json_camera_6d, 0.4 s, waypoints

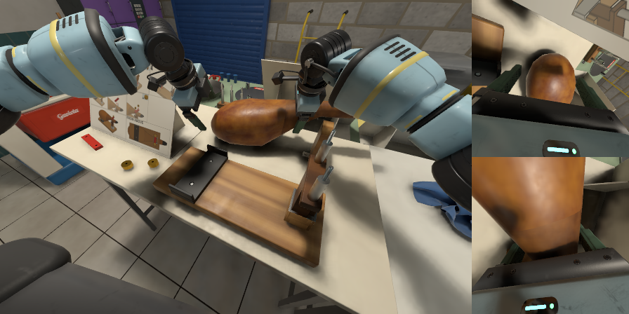R 198 -131 522, 6 39 92, 11 -92 39, 91. L -90 -145 493, 25 33 91, 20 -94 29, 109. Base. Head 14 45. Camera 376, 0 -71 -70
{"right": {"position": [0.198, -0.131, 0.522], "rotation": [-0.992, -0.078, 0.102, 0.112, -0.915, 0.387], "gripper": 0.091}, "left": {"position": [-0.090, -0.145, 0.493], "rotation": [-0.948, -0.107, 0.298, 0.197, -0.936, 0.290], "gripper": 0.109}, "base": [0.000, 0.000, 0.000], "head": [0.248, 0.779]}

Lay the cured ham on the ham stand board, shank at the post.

{"right": {"position": [0.198, -0.132, 0.519], "rotation": [-0.990, -0.091, 0.110, 0.127, -0.912, 0.390], "gripper": 0.082}, "left": {"position": [-0.086, -0.152, 0.499], "rotation": [-0.952, -0.046, 0.303, 0.137, -0.948, 0.287], "gripper": 0.109}, "base": [0.001, 0.000, 0.000], "head": [0.249, 0.779]}
